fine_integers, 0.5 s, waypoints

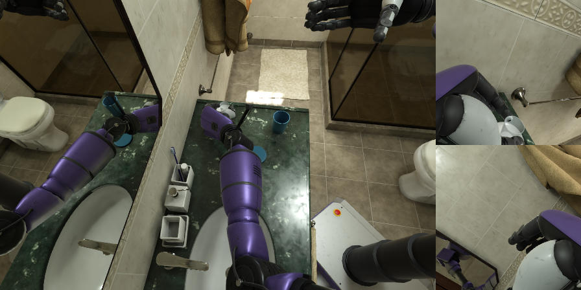R 669 -4 538, -12 99 0, 99 12 -3, 168, tips 26 -18 216, 37 182 218, 7 183 219, -22 184 213, -49 181 180. L 961 222 51, 48 -67 -57, -81 -58 0, 19, tips 27 -53 217, 27 -119 219, 11 -79 110, -18 -75 98, -39 -73 89. Camera 347 611 950, 44 -23 -87, -57 -82 -7
66893,-434,53848,-11357,-12487,-10931,16800,2621,-1850,21619,3686,18234,21832,696,18310,21929,-2191,18380,21281,-4908,18073,18003,96090,22196,5081,21878,-11265,11476,1923,2659,-5327,21737,2661,-11867,21930,1114,-7872,10958,-1790,-7455,9787,-3893,-7335,8908

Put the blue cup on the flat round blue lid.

66908,-452,53837,-11358,-12491,-10938,16800,2613,-1849,21619,3689,18233,21832,691,18310,21930,-2195,18379,21282,-4911,18071,18005,96092,22221,4843,21928,-11239,11483,3429,2656,-4031,21732,2669,-12487,21915,1113,-7723,11908,-1702,-7072,10594,-3780,-7137,9544
